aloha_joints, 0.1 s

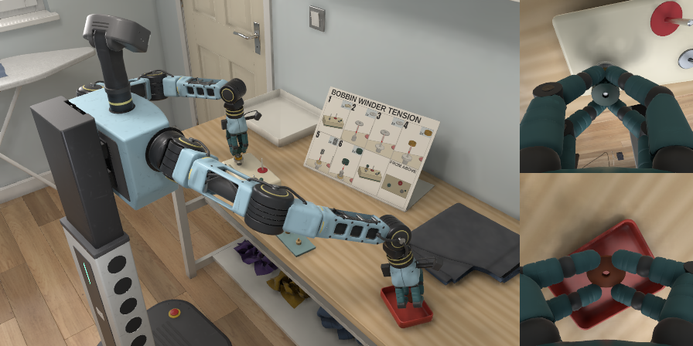R joints 57 89 -82 62 89 -51 126, 372 -739 36, 17 -29 -94, -86 -52 0, 8, tips 19 -12 108, 19 12 108, -19 12 108, -19 -12 108. L joints 77 22 -80 95 78 -96 138, 455 35 118, 0 0 -100, -38 -92 0, 0, tips 19 6 131, 19 -9 132, -19 -6 131, -19 8 131. Torso joints 662. Base. Camera -474 -1162 1032, 54 63 -56, 74 -67 -5
[1.340, 0.392, -1.396, 1.658, 1.367, -1.669, 2.416, 0.00, 0.019, 0.006, 0.131, 0.019, -0.009, 0.132, -0.019, -0.006, 0.131, -0.019, 0.008, 0.131, 0.990, 1.557, -1.432, 1.084, 1.561, -0.887, 2.197, 0.07, 0.019, -0.012, 0.108, 0.019, 0.012, 0.108, -0.019, 0.012, 0.108, -0.019, -0.012, 0.108, 0.662, 0.000, 0.000, 0.000]

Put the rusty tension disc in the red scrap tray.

[1.367, 0.393, -1.429, 1.652, 1.390, -1.649, 1.771, 0.00, 0.019, -0.005, 0.125, 0.019, 0.012, 0.122, -0.019, 0.012, 0.121, -0.019, -0.010, 0.121, 0.967, 1.533, -1.448, 1.065, 1.575, -0.850, 2.200, 0.00, 0.019, -0.006, 0.104, 0.019, 0.002, 0.102, -0.019, 0.002, 0.101, -0.019, -0.002, 0.101, 0.662, 0.000, 0.000, 0.000]
